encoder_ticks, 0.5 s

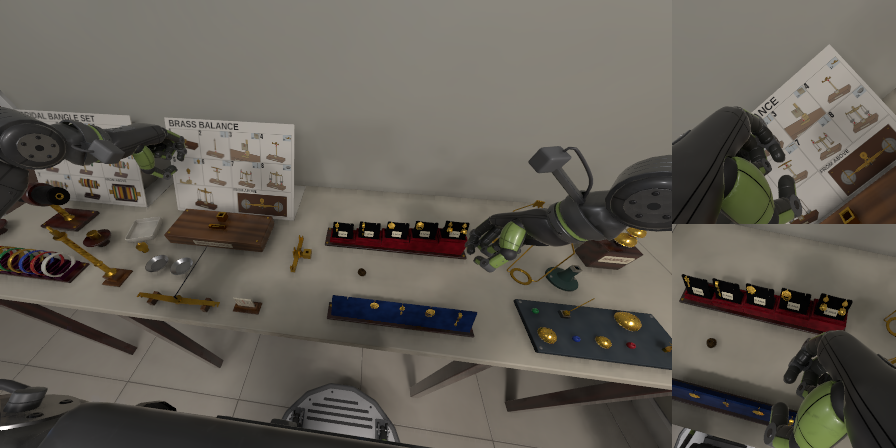R joints -21 117 22 128 111 -49 65, 359 -212 206, -32 48 -82, 90 -10 -41, 11, tips 18 28 106, 18 66 108, 6 44 75, -10 40 66, -21 39 60. L joints 20 80 2 109 77 -56 11, 502 412 270, 37 -7 -93, -91 17 -37, 6, tips 18 -32 106, 18 -63 108, 6 -43 74, -10 -40 66, -22 -40 59. Torso joints 443. Base. Camera 101 10 552, 68 8 -73, 11 -99 0
1813,3374,2302,3509,3312,1494,2786,11,18,28,106,18,66,108,6,44,75,-10,40,66,-21,39,60,2277,2953,2067,3289,2928,1414,2172,6,18,-32,106,18,-63,108,6,-43,74,-10,-40,66,-22,-40,59,443,0,0,2048

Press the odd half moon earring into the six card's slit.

1649,3536,2380,3462,3387,1476,2703,12,17,28,107,18,66,108,6,44,74,-10,40,67,-20,39,59,2274,2953,2069,3290,2929,1414,2172,6,17,-32,106,18,-62,108,6,-43,73,-10,-40,65,-21,-39,58,443,0,0,2048
